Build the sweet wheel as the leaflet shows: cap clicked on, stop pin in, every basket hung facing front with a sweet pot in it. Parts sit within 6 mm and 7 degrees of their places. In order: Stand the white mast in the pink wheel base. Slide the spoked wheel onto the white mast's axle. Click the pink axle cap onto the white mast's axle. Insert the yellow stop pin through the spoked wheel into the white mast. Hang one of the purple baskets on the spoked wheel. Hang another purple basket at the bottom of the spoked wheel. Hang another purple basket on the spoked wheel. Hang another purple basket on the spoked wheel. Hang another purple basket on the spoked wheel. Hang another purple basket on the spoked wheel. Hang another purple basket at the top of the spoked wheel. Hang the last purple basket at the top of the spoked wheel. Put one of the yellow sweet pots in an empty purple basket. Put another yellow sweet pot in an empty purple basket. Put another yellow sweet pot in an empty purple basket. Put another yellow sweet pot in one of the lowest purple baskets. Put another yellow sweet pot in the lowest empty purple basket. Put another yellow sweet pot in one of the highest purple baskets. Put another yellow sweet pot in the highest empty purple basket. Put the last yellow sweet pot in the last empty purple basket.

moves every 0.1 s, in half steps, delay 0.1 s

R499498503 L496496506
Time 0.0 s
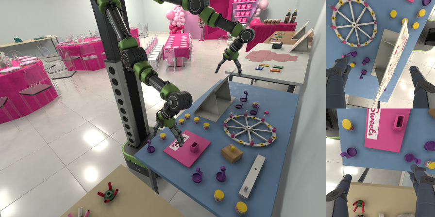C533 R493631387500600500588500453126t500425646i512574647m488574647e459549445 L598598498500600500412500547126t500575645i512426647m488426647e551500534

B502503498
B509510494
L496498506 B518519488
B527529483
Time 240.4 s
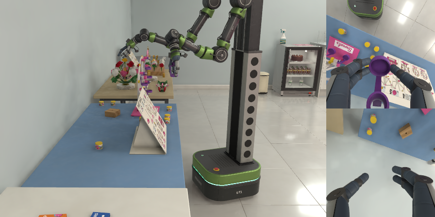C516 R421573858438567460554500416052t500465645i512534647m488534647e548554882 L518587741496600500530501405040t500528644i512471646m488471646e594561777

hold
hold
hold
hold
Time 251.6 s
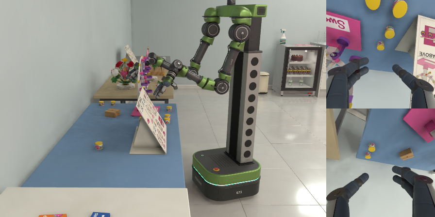C516 R435619861438567460554500416052t500465645i512534647m488534647e558614884 L490627755440580493512500401052t500535646i512466646m488466647e601618783

R503556499e496558499 L503556499e496558499
R503558499e496558499 L502556501e496558499
R503556499e496558499 L502556501e496558500
R502554501e496558499 L502554501e496558500
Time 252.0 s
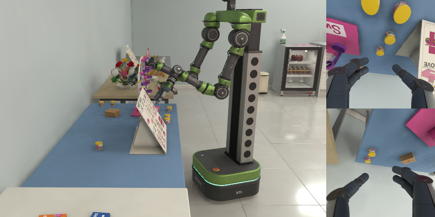C516 R435628861438567460554500416052t500465645i512534647m488534647e558623884 L491636755440580493512500401052t500535646i512466646m488466647e601627783

R502548501e494556498 L502550501e494558500
R502540501e492552499 L502542501e492552499
R502530501e494540498 L502530501e494540500
L503518499
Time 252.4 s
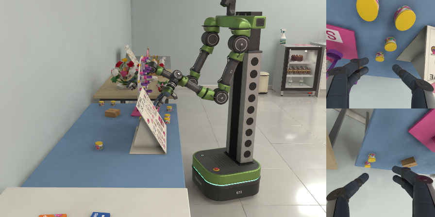C516 R435636861438567460554500416052t500465645i512534647m488534647e558631884 L491644755440580493512500401052t500535646i512466646m488466647e600636783

hold
hold
hold
R500502500
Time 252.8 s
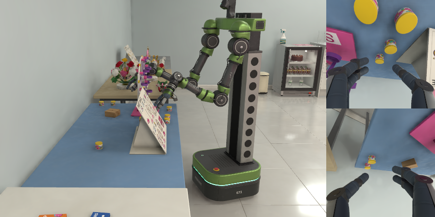C516 R435638861438567460554500416052t500465645i512534647m488534647e558634884 L491646755440579493512500401052t500535646i512466646m488466647e600639783

R487506499498500499500 L509502495500498504500
R470510499496500500500 L515502489498496510500
R436520499491500501500 L528504477496492520500
R405528497488500502500 L540506470496490526500
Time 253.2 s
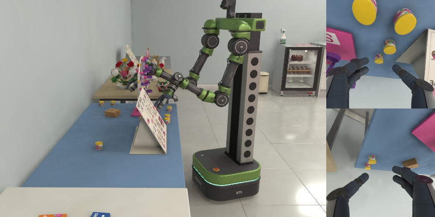C516 R433639861438567459554499416052t500465645i512534647m488534647e557634884 L492647754438578492513500401052t500535646i512466646m488466647e602639783

R386538494496500500500 L540504469497490529500
R385540491504500501500 L534502475498492523500
R409538490508500501500 L521500485498496516500
R442532490508500501500 L512500492499498508500
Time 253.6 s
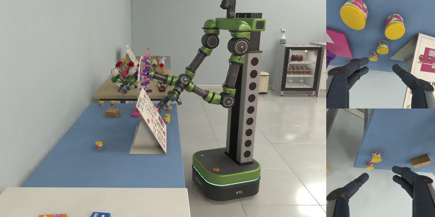C516 R416645860438566458554497416052t500465645i512534647m488534647e545628883 L497647749429569487517500402052t500535646i512466646m488466647e612641784

R471522493506500500500
R489512496
hold
hold
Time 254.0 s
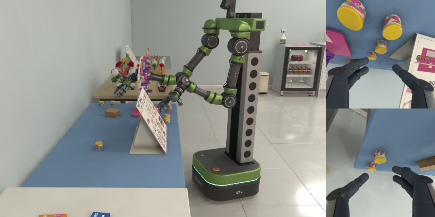C516 R410649858438567459554500416052t500465645i512534647m488534647e539623881 L498647749427567487518500402052t500535646i512466646m488466647e615642784

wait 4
R502498501 L502500501
hold
hold
R496506499
R491518494
R483536489
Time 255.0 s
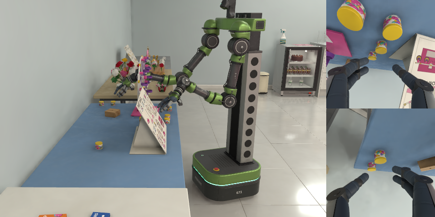C516 R410649858438567460554500416052t500465645i512534647m488534647e539623881 L498647749427567487518500402052t500535646i512466646m488466647e615642784

R476552484
R474554483
R477548482
R484538487
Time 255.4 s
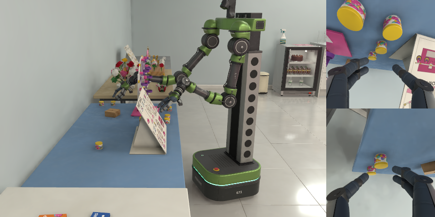C516 R407656856438567460554500416052t500465645i512534647m488534647e536621880 L498647749427567487518500402052t500535646i512466646m488466647e615642784

R487530489
R488526491
R490522492
R494514493
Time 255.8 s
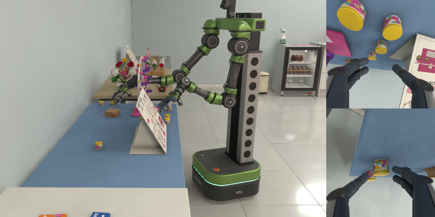C516 R404662855438567460554500416052t500465645i512534647m488534647e533618879 L498647749427567487518500402052t500535646i512466646m488466647e615642784

hold
hold
Rt500504500i500496500m500496500
Rt500512500i500489500m500488500
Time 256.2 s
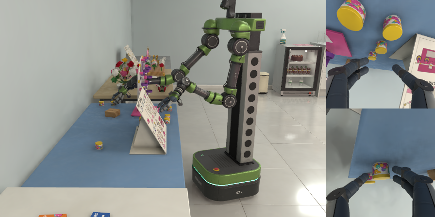C516 R403664854438567460554500416052t500465645i512534647m488534647e532616879 L498647749427567487518500402052t500535646i512466646m488466647e615642784

Rt500505499i500496499m500496499
Rt500501500i500498500m500498500
Rt500502500i500499500m500498500
Rt500510498i500492499m500492499
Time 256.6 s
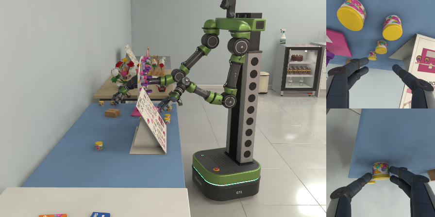C516 R403664854438567460554500416039t500471645i512527646m488528646e532616878 L498647749427567487518500402052t500535646i512466646m488466647e615642784

Rt500502500i500497500m500498500
Rt500501500m500498500
Rt500509498i500492498m500492498
Rt500518494i500486496m500486496
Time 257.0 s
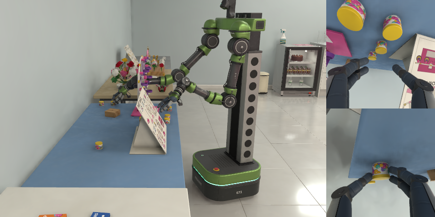C516 R403664854438567460554500416035t500474645i512525646m488526646e532616879 L498647749427567487518500402052t500535646i512466646m488466647e615642784

Rt500519493i500486495m500485495
Rt500517494i500486496m500485496
Rt500515495
Ri500487496m500486496
